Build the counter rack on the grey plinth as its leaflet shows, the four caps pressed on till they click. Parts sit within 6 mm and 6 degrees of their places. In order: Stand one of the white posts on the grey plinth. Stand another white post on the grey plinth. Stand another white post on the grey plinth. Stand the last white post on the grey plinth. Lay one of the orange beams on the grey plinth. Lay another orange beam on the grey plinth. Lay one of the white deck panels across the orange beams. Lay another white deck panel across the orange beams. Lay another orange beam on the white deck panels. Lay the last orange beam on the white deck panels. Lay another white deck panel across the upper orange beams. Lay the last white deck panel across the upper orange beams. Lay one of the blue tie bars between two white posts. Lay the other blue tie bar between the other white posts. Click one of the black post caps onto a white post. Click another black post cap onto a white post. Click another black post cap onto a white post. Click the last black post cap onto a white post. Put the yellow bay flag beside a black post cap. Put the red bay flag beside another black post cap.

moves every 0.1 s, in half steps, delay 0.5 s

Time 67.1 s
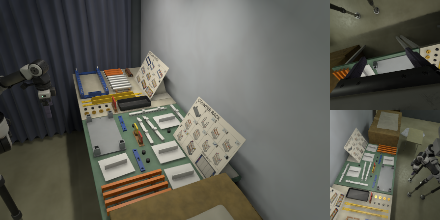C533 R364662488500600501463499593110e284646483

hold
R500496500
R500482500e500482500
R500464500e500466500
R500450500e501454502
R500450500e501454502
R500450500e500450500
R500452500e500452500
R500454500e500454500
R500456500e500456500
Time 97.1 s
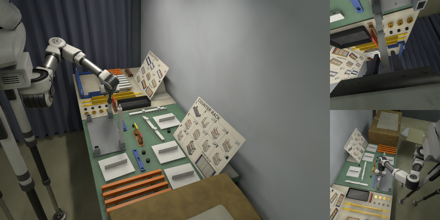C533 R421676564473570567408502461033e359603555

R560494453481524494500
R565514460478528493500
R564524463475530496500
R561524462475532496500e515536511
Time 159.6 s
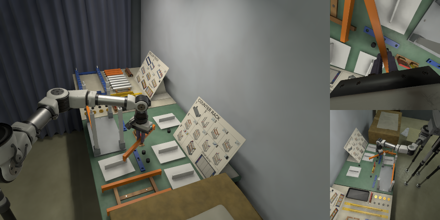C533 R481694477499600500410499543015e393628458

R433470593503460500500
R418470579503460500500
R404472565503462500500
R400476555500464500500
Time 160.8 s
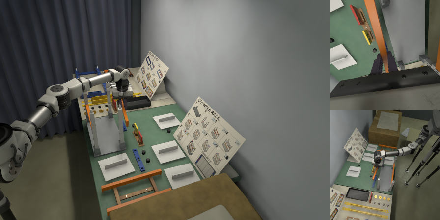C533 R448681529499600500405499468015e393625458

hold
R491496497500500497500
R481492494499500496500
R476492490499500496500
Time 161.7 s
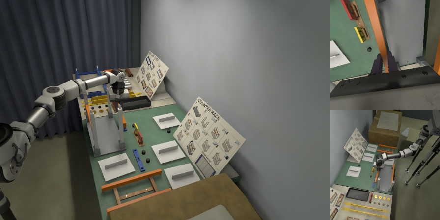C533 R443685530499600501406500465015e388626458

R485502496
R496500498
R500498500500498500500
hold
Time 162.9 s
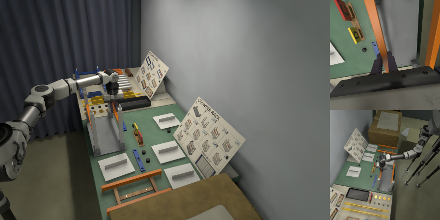C533 R437685527501600501408501460015e377626458

R500512500
R500512500
R500512500
R497510500
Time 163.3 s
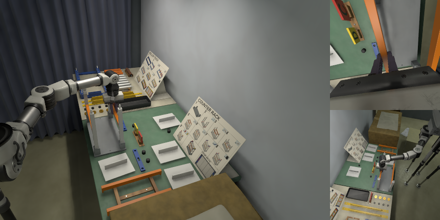C533 R437688527501600501408501460015e377627458

R497510500
hold
R500504500
hold
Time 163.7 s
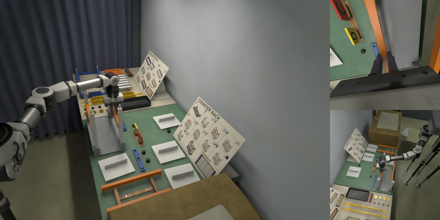C533 R437690527501600501408501460015e377628458

hold
hold
R500500500500500500500
hold
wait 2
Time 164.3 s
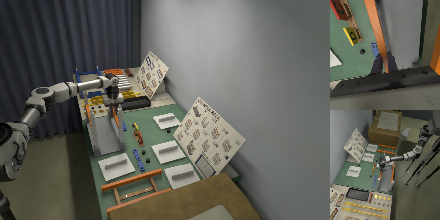C533 R437691527500600501408501460015e377629459

R500500500500500500512
hold
hold
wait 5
R508472497499498498500
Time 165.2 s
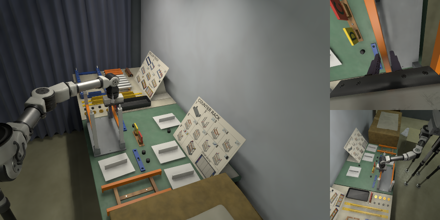C533 R437691527500600501408501460027e377629459

R521446488497492500500
R553444471496482498500
R582468453493472497500
R600484445493466497500
R604488442493464497500
R604490442495464496500
R602490441494464495500
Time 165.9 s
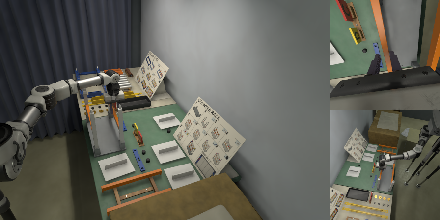C533 R441684524501600500411501455027e379625458

R604490442494464495500
R602490443494464495500
R601492442495464493500
R599496439495464493500
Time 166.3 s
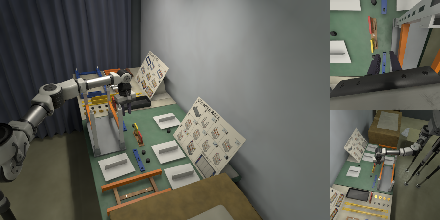C533 R459681515504600496422500437027e387624458

R597504432495462493500
R593514428497462492500
R585524423497462492500
R579530421497464492500
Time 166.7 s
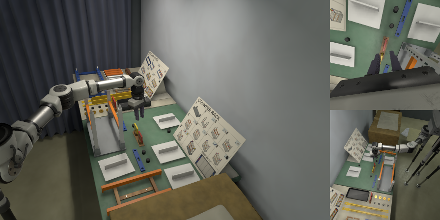C533 R480679503509599494440500420027e398624457

R572536418497464492500
R569540418497464492500
R566544417499462491500
R566544417500464493500
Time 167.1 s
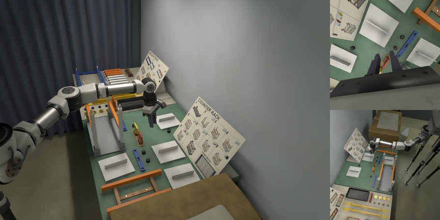C533 R499681489515599494463500407027e407624455

R565544415500464493500
R565544415500464493500
R566544417501464492500
R565544418501464492500
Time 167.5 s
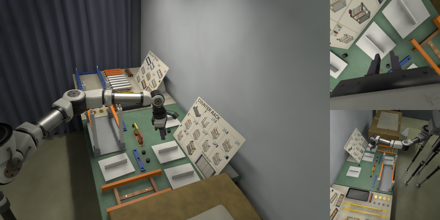C533 R513688473521598497487500401027e413627453

R559548427500468493500
R548554440501472494500
R531550464502482496500
R515540482
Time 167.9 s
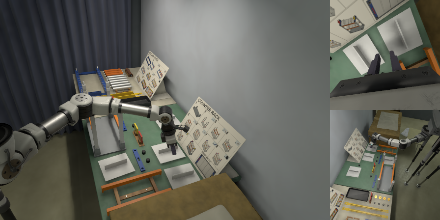C533 R527697456526596503513500401027e420629450

R502522496
hold
hold
hold
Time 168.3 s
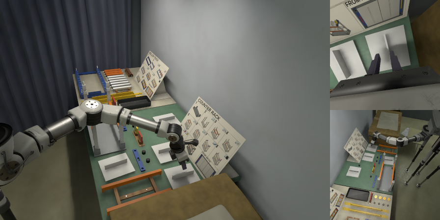C533 R538707443529595510533499406027e431633444

hold
R501524502
R501548502
R500556500
R500540500
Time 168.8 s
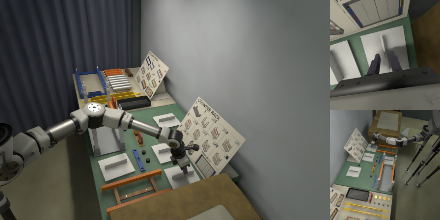C533 R539711441530595510534500406027e434635443

R497522500
hold
hold
R500500500502498499473
hold
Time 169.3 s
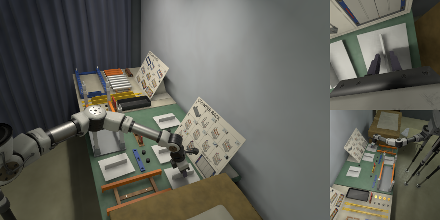C533 R539718442530595510534499406027e434639442

R500500500500500500500
hold
hold
hold
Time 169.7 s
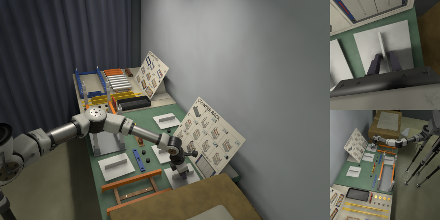C533 R539721442530595510534500406027e434641441

hold
hold
R498466504
R490436514
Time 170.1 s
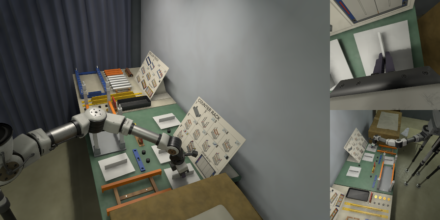C533 R539721442530595511535500406006e434641442

R471422542
R448438565
R435450582500498500500
R433454586
R433456586
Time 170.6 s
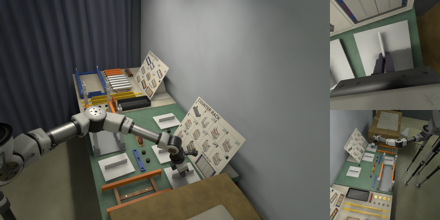C533 R538717442530595511535500406006e434640442

R433456586
R433458586
R433458586500498500500
R433458586
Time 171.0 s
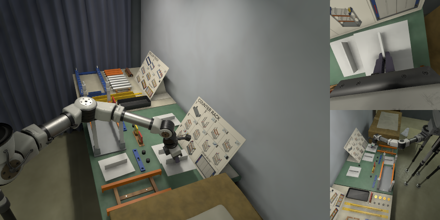C533 R526704457530595511535500407006e420631450

R433458586
R434458587
R433458586
R433456586500498500500
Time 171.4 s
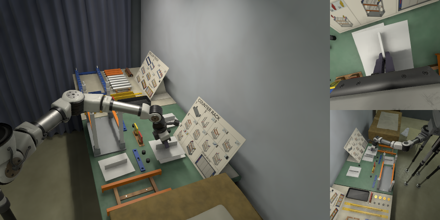C533 R515697472530595511535500407006e410628454

R433458586
R433458586
R433458586
R433458586501498502500
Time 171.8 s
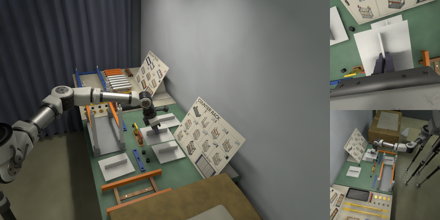C533 R501689489530595511536500407006e399625457

R433456586
R433458586
R429458584
R421462572502498499500
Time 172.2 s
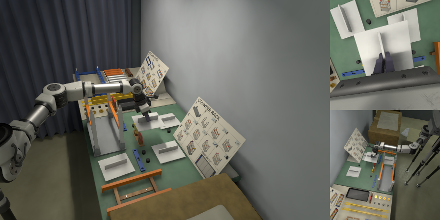C533 R488680506529595511537500407006e391623458

R410468553
R401480515500498500500
R398492476
R403504445500498500500
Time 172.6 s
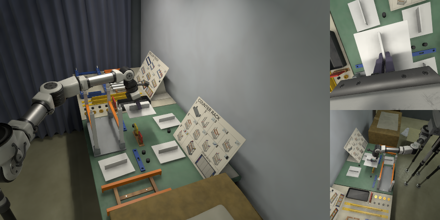C533 R474672524529595512537500407006e388621458

R409512429
R415516420
R417520419497500500500
R427528427
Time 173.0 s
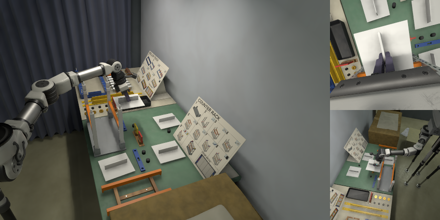C533 R456667531529595512539500408006e381619458

R439538437
R463542460
R485538481
R499524496
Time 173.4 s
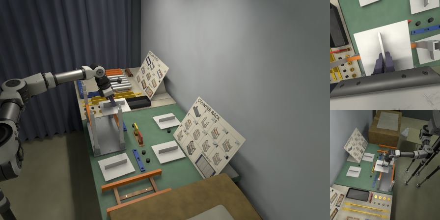C533 R438669518529595514539501408006e354618453

hold
R500500500
R500498500500498500500
hold
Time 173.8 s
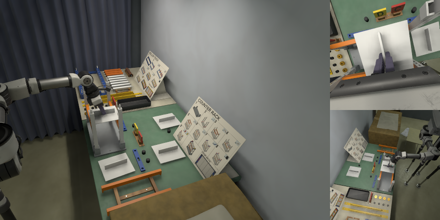C533 R427677507529595513539500408006e338619446

R500498500
hold
hold
R500500497
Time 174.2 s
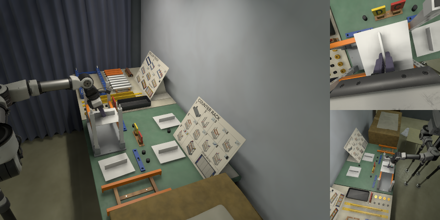C533 R427679507529595512539500408006e338621446

R503502493e497510500
R503504491e497508500
R503506491
R503504491
R502506489
R501506492
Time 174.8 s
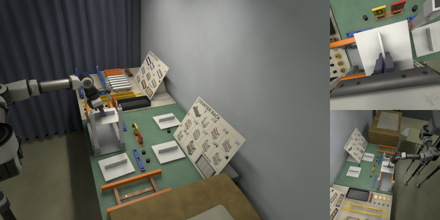C533 R427679507529595513540500408006e338621446

R503508493
R503510493
R503510493
R499510496
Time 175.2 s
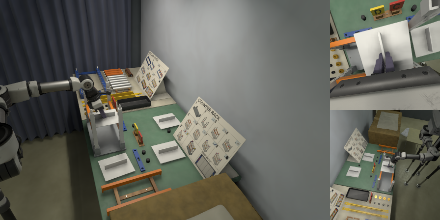C533 R428680505529595513540500408006e337622446

R500510497
R500510500
R500510500
R500510500
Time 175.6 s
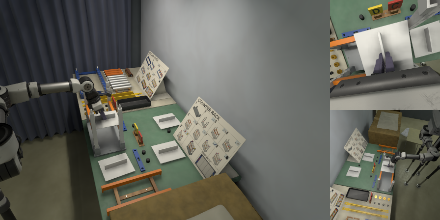C533 R428682504529595513540500408006e337622446

R500510500
R500506500
hold
hold
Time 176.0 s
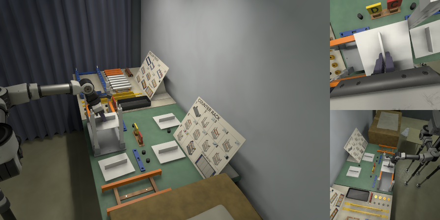C533 R428685503529595513540500408006e337624446

R500502500
R500502500499500498514
hold
hold
